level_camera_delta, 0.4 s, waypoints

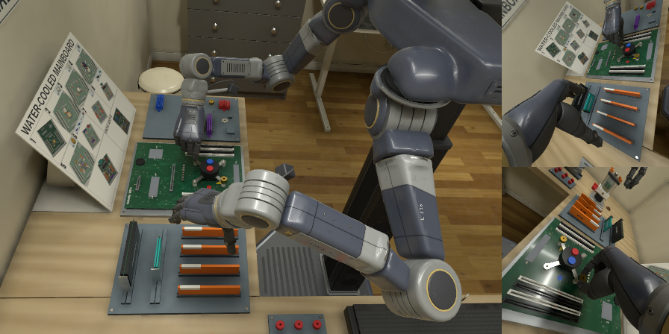R -73 769 780, 0 100 0, -3 0 -100, 5, tips 15 32 124, 16 60 125, 7 45 63, -10 42 56, -22 42 51. L -14 633 436, 0 100 0, 75 0 -66, 96, tips 15 12 123, 21 -106 124, 4 -106 125, -13 -107 122, -28 -104 102. Base. Camera 825, 8 72 69, 99 -10 0

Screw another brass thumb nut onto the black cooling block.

R499504500500500500495t501513496i502488496m500500500r500500500l500500500 L500500500 B500500500
